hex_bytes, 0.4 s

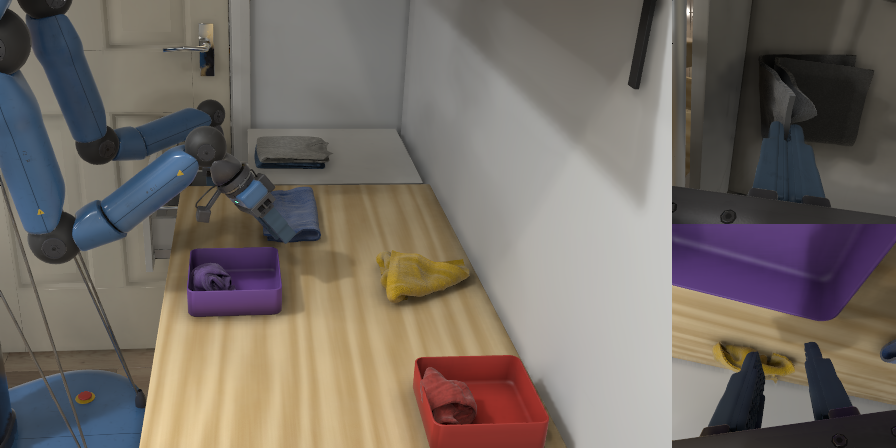R -79 707 1444, 62 78 7, -43 26 86, 37. L -296 902 2043, 1 100 -9, -13 9 99, 4. Base. Camera 1590, 1 43 90, 100 -3 0

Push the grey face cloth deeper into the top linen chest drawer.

8008008008008008009BF8A29DD92C95281A796FFF800800800
